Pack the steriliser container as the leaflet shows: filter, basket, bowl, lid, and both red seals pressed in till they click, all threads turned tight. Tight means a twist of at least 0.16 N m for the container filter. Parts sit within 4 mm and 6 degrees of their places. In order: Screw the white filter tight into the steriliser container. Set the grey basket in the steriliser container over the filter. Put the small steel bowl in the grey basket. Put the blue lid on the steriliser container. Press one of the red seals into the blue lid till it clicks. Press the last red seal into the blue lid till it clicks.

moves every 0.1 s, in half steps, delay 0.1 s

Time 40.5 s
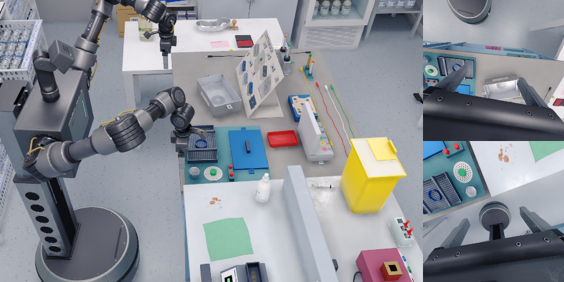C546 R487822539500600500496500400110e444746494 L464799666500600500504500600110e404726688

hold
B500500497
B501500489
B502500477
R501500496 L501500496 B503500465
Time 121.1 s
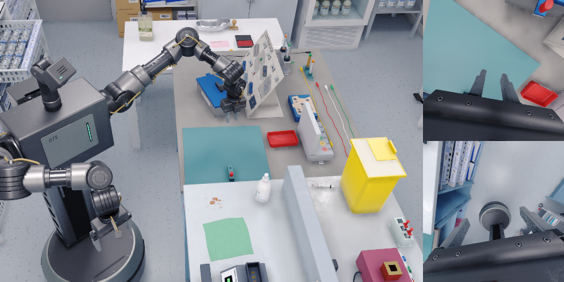C546 R432822446500600500426500433110e371746445 L540852621500600500592500540032e489764650

L496508392
L496506392
L496506392
L496508392
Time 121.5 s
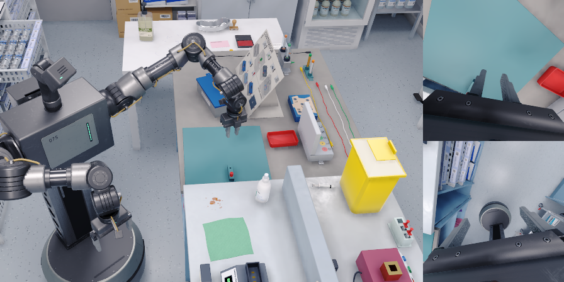C546 R432822446500600500426500433110e371746445 L540854599500600501592500540032e497761636

L497508390
L497506390
L496508392
L497520407
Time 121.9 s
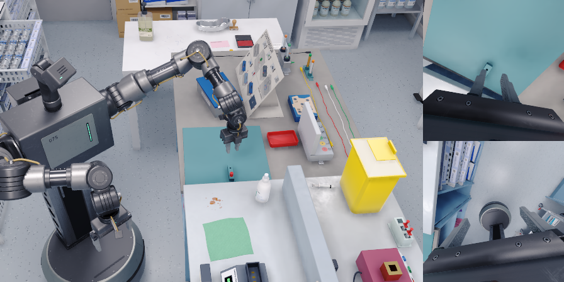C546 R432822446500600500426500433110e371746445 L539856576500600501592500540032e502758618

L498532426
L499538457
L500534483
L501520498
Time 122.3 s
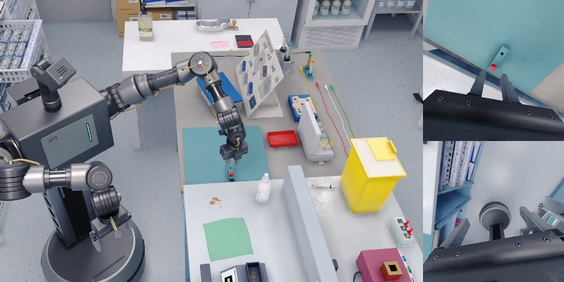C546 R432822445500600500426500433110e371746445 L539862560500600501592500540032e506760603

L499506502500502500500
hold
L500498500500500500500
hold
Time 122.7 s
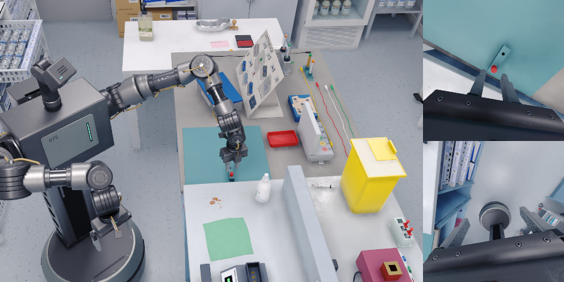C546 R432822446500600500426500433110e371746445 L539864560500600500592500539032e506762602

L502514501
L502536501
L502550501
L500546500
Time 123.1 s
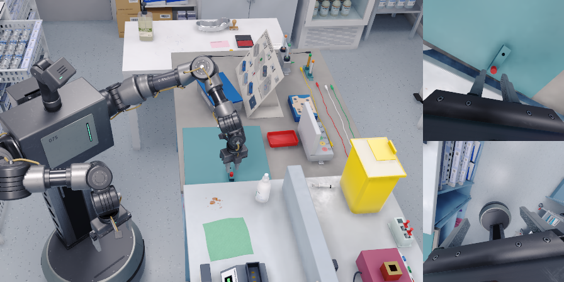C546 R432822446500600500426500433110e371746445 L539868560500600500592500539032e507764602

L500532500
hold
hold
hold
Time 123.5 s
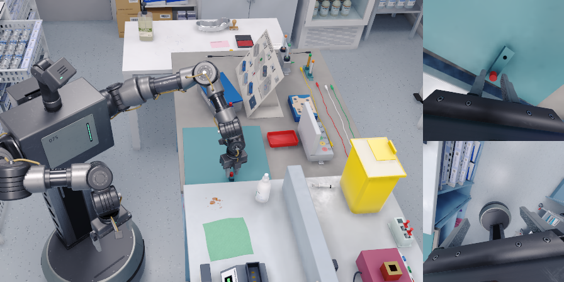C546 R432822445500600500426500433110e371746445 L539875560500600500592500539032e508768600

L498500499500500500468
hold
L500500500
hold
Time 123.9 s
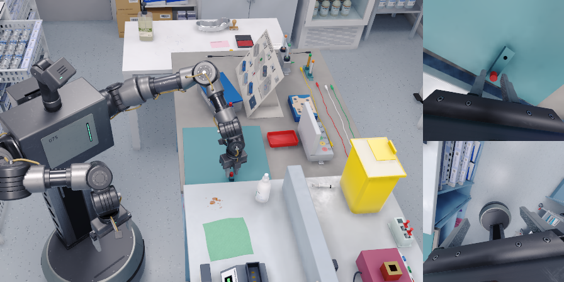C546 R432822445500600500426500433110e371746445 L539875560500600500592500539025e508768600

hold
hold
L500486500
L500462500
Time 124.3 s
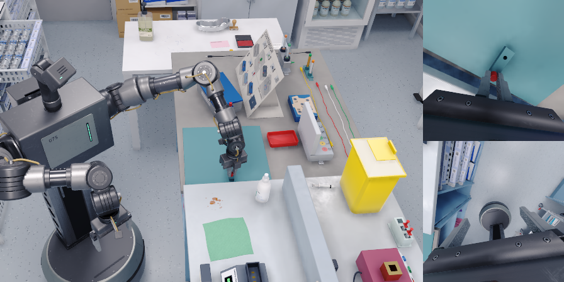C546 R432822445500600500426500433110e371746445 L539874560500600500592500539014e508768600

L496438516
L493424540
L490434571500500500500
L486460598
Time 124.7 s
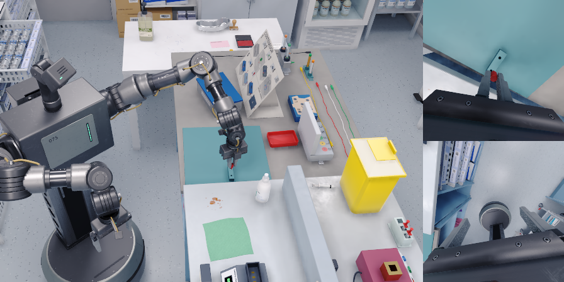C546 R432822445500600500426500433110e371746445 L539861565500600500592500539014e506761607

L485484612
L484492616
L484494616
L485492614
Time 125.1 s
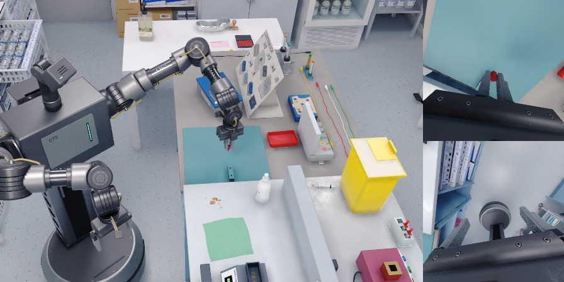C546 R433822446500600500426500433110e371746445 L535857588500600499592501539014e500761629

L485492614e455520596
L485494614e451500578
L484494616503500499500e445484567
L484492616e442474557
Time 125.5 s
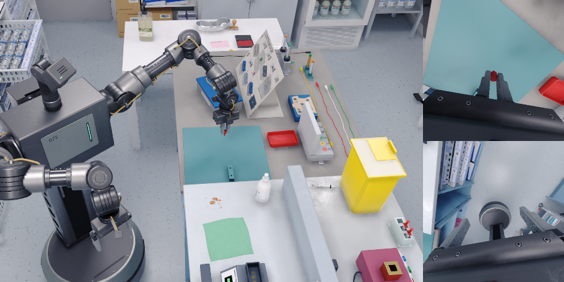C546 R432822446500600500426500433110e371746445 L532856611500600499592501539014e491765649

L484490616
L484490616
L484492616
L485492614
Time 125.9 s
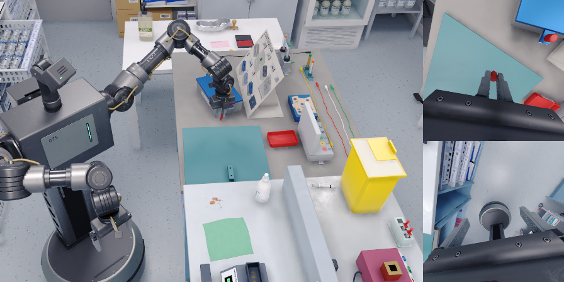C546 R432822445500600500426500433110e371746445 L528855635500600500592500539014e478759659

L486492615
L485492612
L485492614
L484490616
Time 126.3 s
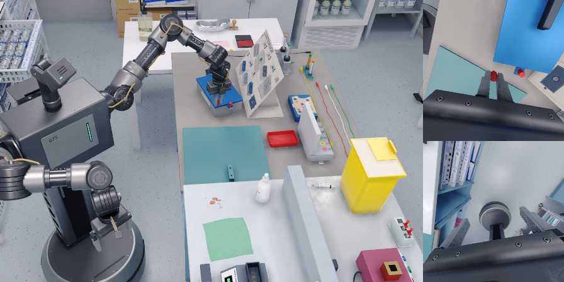C546 R432822446500600500426500433110e371746445 L524853659500600500592500539014e469755664

L485492614
L485492612
L485492614
L485492614
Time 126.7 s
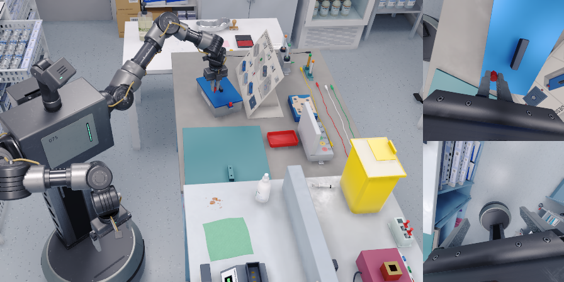C546 R432822446500600500426500433110e371746445 L521852683500600499592500539014e464754667

L485492614
L485492612
L485492612
L484494609
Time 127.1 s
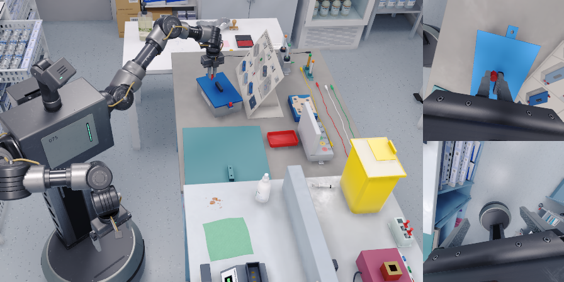C546 R432822446500600500426500433110e371746445 L517850706500600499592500539014e466758668

L486502599
L490516577
L493528551
L498534523
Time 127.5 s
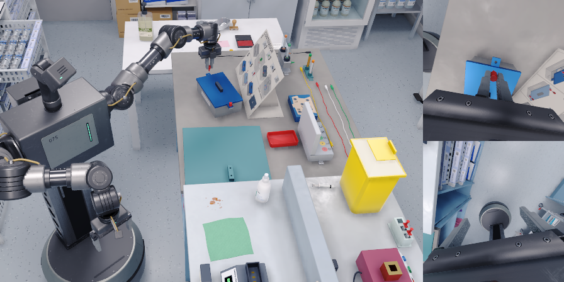C546 R432822446500600500426500433110e371746445 L514852725500600499592500539014e471769670

L500528506
hold
L498502499
hold
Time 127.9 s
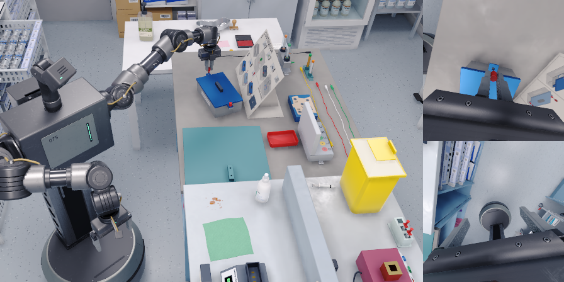C546 R432822446500600500426500433110e371746445 L514856727500600500592500539014e472775671

hold
L500500500
L500504500500498500500
L498508499
L497510501
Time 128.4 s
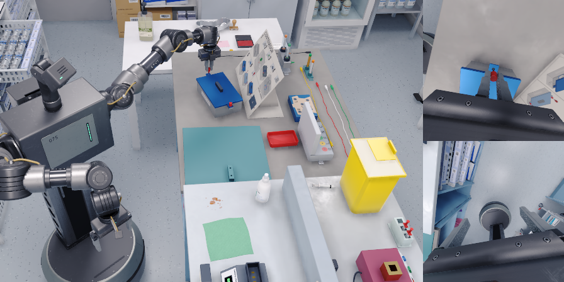C546 R432822446500600500426500433110e371746445 L514857727500600500592500540014e472775671

L499510502
L500510500
L500510500
L498510499
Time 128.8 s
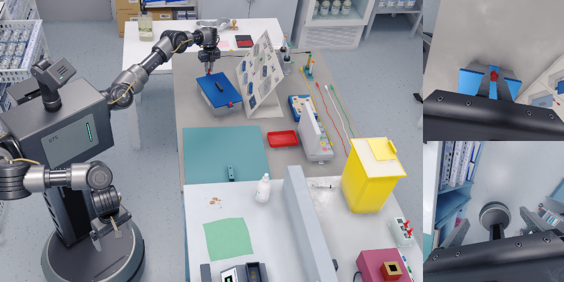C546 R432822446500600500426500433110e371746445 L514859727500600500592500540014e472777671

L498510499
L500510500
L500510500
hold
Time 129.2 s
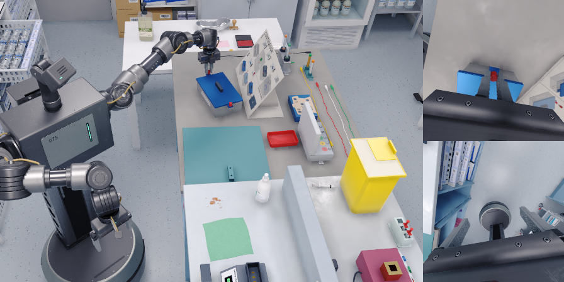C546 R432822446500600500426500433110e371746445 L514861727500600500592500540014e472778672

hold
L500500500
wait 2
L498510499
L499520497
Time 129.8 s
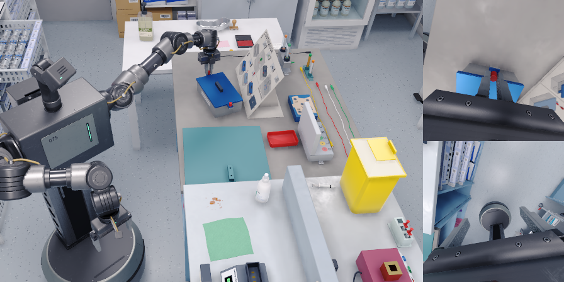C546 R432822446500600500426500433110e371746445 L514862727500600500592500540014e472779672

L498526499
L498534499499500502500
L501536498
L501536498
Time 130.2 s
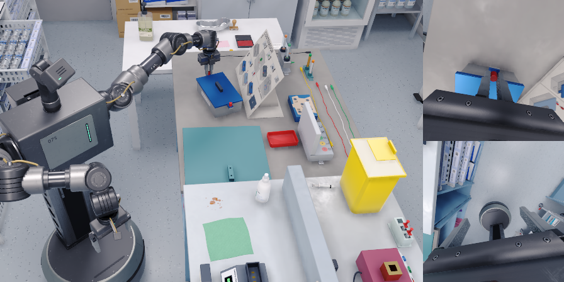C546 R432823444500600500426500433110e370746445 L514863727502600501592498540014e472780672

hold
L501530498
L499516497
L499502497
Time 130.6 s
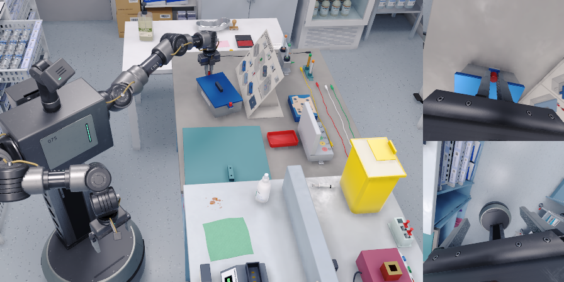C546 R432823445500600500426500433110e371746445 L514864727501600501592499540014e473781672

L498500499
L498498499
hold
hold
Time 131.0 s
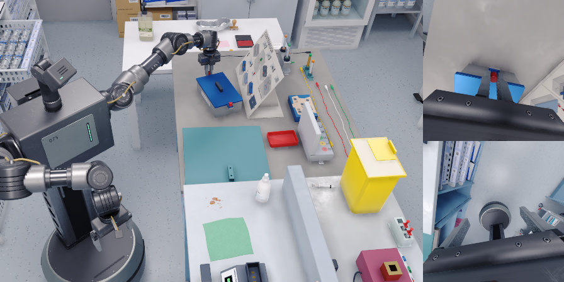C546 R433822446500600500426500433110e371746445 L514864727500600500592500540014e472780672

hold
L498498499500500500518
hold
hold
hold
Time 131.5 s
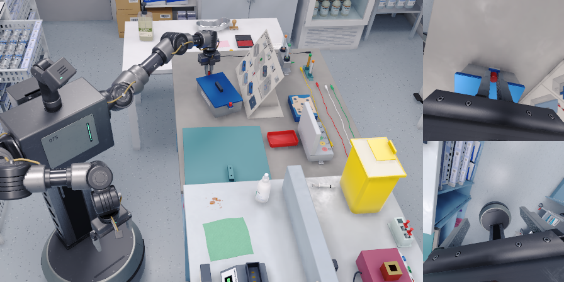C546 R432822446500600500426500433110e371746445 L514864727500600500592500540017e472779672

hold
hold
L500490500
L500470500
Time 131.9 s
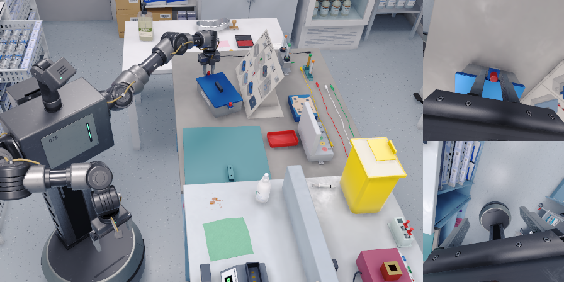C546 R432822446500600500426500433110e371746445 L514863727500600500592500540032e472779672

L494446498
L490426492
L479418481499500502528
L466422466
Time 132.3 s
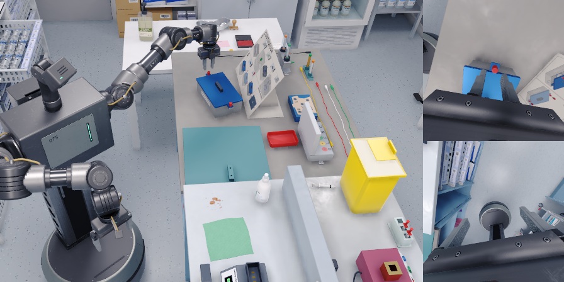C546 R432822446500600500426500433110e371746445 L513851726500600500592500540032e471772671

L459432457498500499500
L455440455
L461456462
L472470472
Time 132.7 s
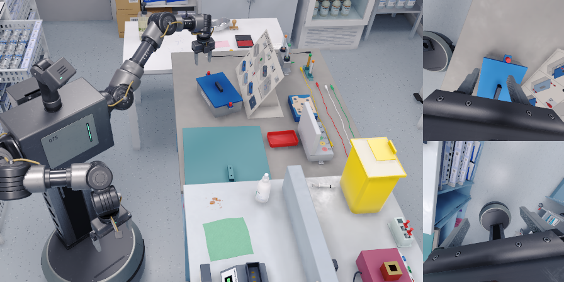C546 R432822445500600500426500433110e371746445 L505838717500600500592500540060e460754670

L485484484
L494494493
hold
hold
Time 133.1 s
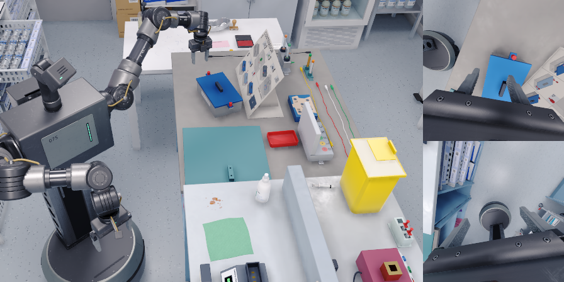C546 R432822445500600500426500433110e371746445 L502835714500600500592500540060e455748669

hold
hold
hold
hold
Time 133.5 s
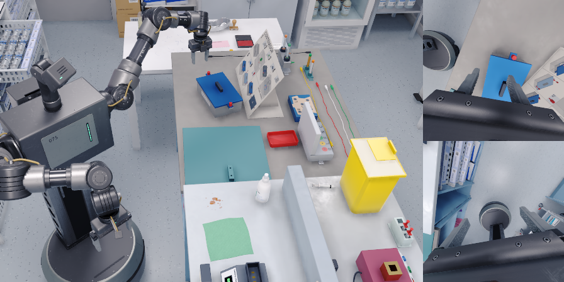C546 R432822445500600500426500433110e371746445 L502835714500600499592500540060e455748669

hold
hold
hold
hold
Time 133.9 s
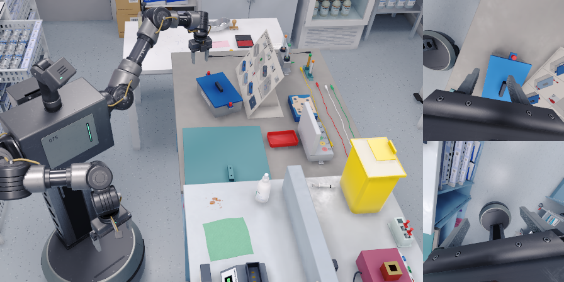C546 R432822446500600500426500433110e371746445 L502835714500600499592500540060e455748669

done
